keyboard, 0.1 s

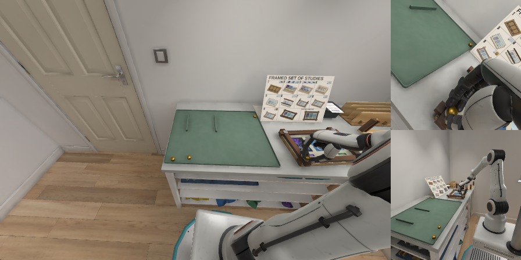R 547 536 352, -2 100 -2, -28 1 96, 11, tips 20 48 176, 34 79 178, 9 83 178, -14 61 79, -31 60 72. Base. Camera 609, 0 71 71, 100 0 0

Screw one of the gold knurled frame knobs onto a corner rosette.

> e8 x11
